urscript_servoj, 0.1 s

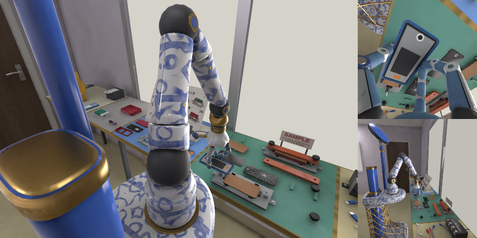R joints -30 23 -32 135 27 25 -20, 389 8 81, 5 -1 -100, 100 -6 5, 47, tips 0 -58 146, 6 17 141, -8 17 141. Torso joints 544. Base. Camera -211 -231 623, 71 51 -48, 57 -82 -3
servoj([-0.5282, 0.3930, -0.5518, 2.3616, 0.4780, 0.4366, -0.3559])
rq_move(170)
set_thumb([0.000, -0.058, 0.146])
set_index([0.006, 0.017, 0.141])
set_middle([-0.008, 0.017, 0.141])
set_torso([0.544])
set_base([0.000, 0.000, 0.0000])

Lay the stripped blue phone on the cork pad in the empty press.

servoj([-0.4362, 0.3924, -0.5429, 2.3604, 0.4792, 0.4368, -0.4396])
rq_move(197)
set_thumb([0.000, -0.016, 0.137])
set_index([0.004, -0.012, 0.131])
set_middle([-0.004, -0.010, 0.131])
